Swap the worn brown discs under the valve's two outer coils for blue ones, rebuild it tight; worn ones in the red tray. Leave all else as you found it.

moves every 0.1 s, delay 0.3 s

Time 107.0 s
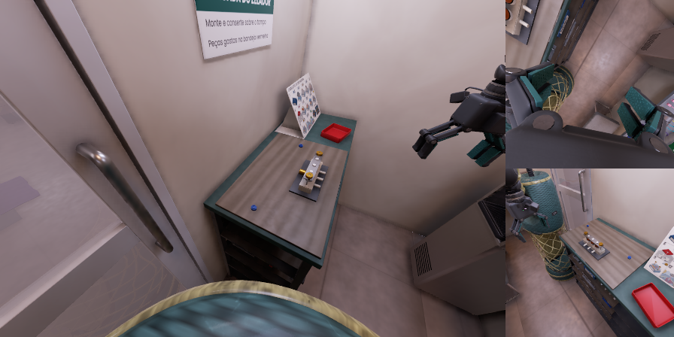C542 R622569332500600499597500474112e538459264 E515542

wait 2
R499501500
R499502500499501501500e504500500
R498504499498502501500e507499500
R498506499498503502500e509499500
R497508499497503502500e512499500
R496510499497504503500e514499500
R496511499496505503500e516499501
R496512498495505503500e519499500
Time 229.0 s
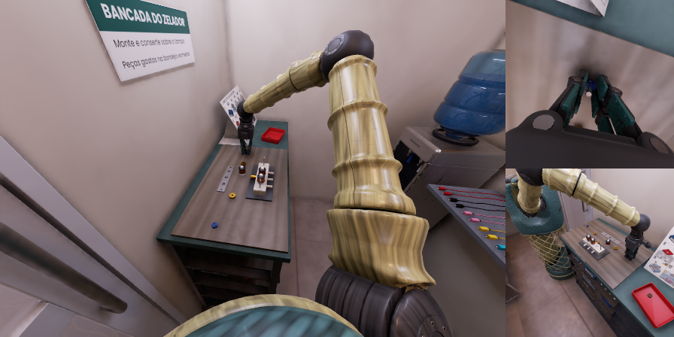C539 R491630454500600500599500483018e557514371 E466538

hold
hold
hold
hold
R500496499
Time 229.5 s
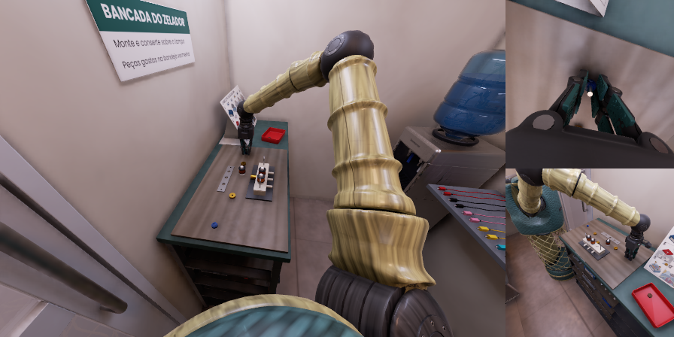C539 R491630454500600500599500483018e557514372 E466538

R500491499
R501485496
R503480492
R507476482e516483486
R511474472e523478480
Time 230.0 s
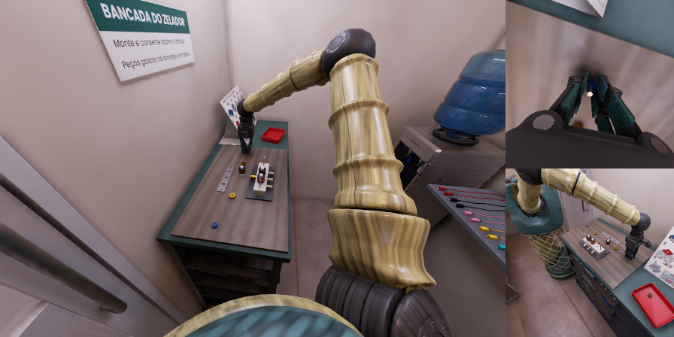C539 R491628453500600500599500483018e557513371 E466538

R515472465e526475476
R516470462e527474473
R516470461e527476472
R516472461e527477471
R517479459e527480472
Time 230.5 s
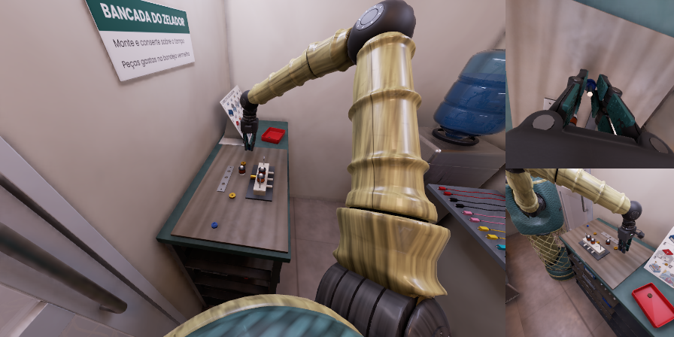C539 R497615441499600501599501483018e567503362 E466538

R518487456e527483472
R520495454e527486472
R519500456e525489474
R516506463e519493481
R511511473e511497489
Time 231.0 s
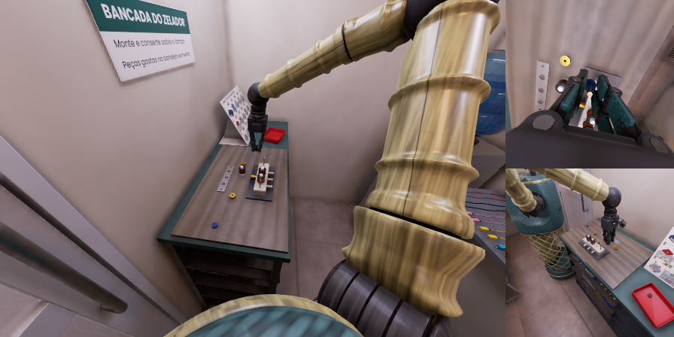C538 R506604419500600501599501483018e582491346 E466538

R506518485e503501499
R502522495e497504507
R500518499e496505509
R499511500
R500504500
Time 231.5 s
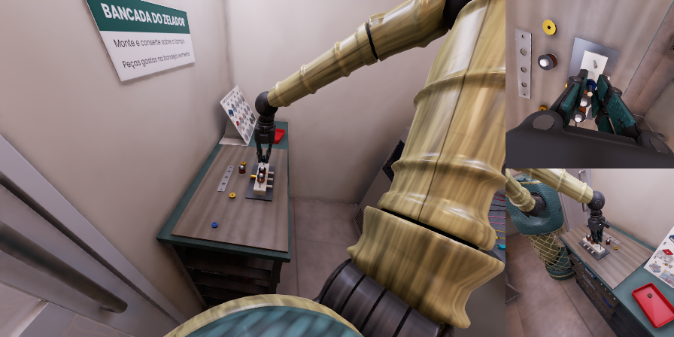C538 R512610404500600500599500483018e590488338 E466538

hold
hold
hold
hold
R499507499
R499515499
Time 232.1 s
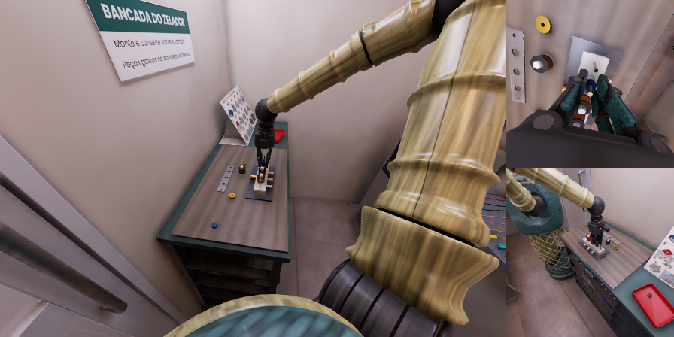C539 R512614404500600500599500483018e589489340 E466538

R499516500
R500511500
R500507499
R500505499e500503503
Re501503502
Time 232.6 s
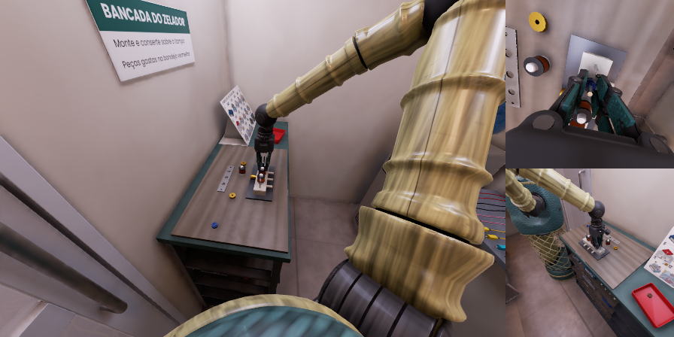C539 R512620404500600500599500483018e587490342 E466538

hold
hold
hold
R500502500500500500514
hold
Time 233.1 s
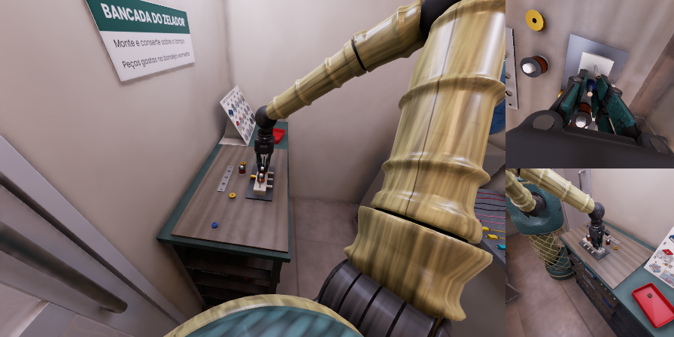C538 R512621404500600500599500483018e587491343 E466538

hold
hold
R500496499
R500487499
R500479500
R500474500e507494490
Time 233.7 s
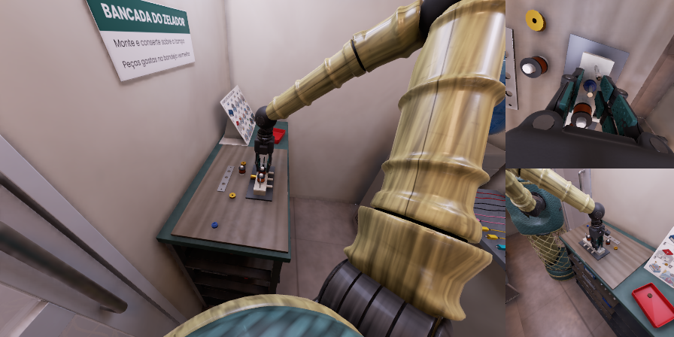C538 R512621404500600500599500483032e587491343 E466538

R498474500e506495490
R495475500e502494492
R484481501500500500514e492495498
R469487504e477495507
R459499506e465498516
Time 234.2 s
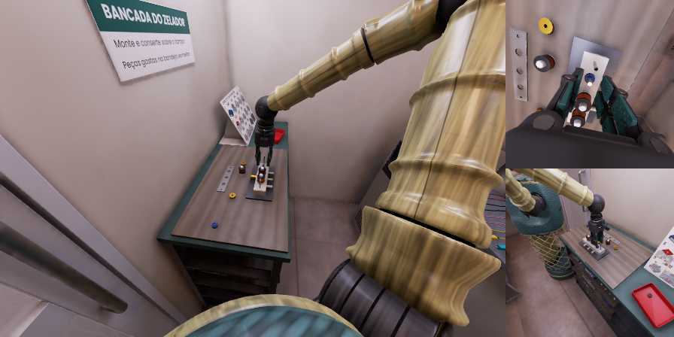C538 R512611404500600500599500483032e589488339 E466538

R455511507e459501521
R460519506500500500500e461506522
R470522504e469508519
R480519503e480507514
R489512501
